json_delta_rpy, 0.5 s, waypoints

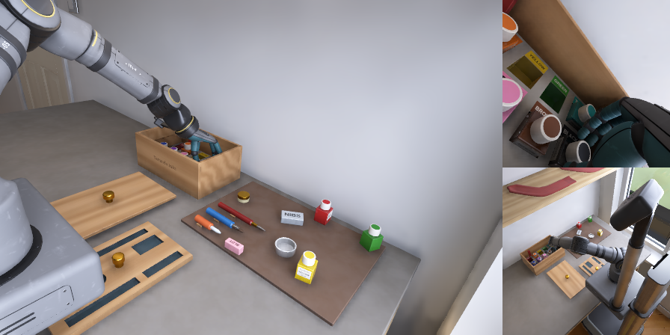R 580 134 64, -3 -18 -98, 98 -22 1, 29, tips 13 18 104, 17 60 105, 3 61 105. Base. Camera 47 -443 472, 70 55 -46, 65 -75 9

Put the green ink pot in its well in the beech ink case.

{"arm": {"position": {"x": 4.7, "y": -22.5, "z": 66.1}, "rotation": {"roll": 0.4, "pitch": -0.4, "yaw": 0.5}, "grip": 0.37, "thumb": {"thumb_x": 0.4, "thumb_y": -0.1, "thumb_z": 0.0}, "index": {"index_x": 0.0, "index_y": 0.9, "index_z": 0.0}, "middle": {"middle_x": 0.0, "middle_y": 0.2, "middle_z": 0.0}}, "base": {"forward": 1.0, "left": 0.6, "turn_left": 0.0}}
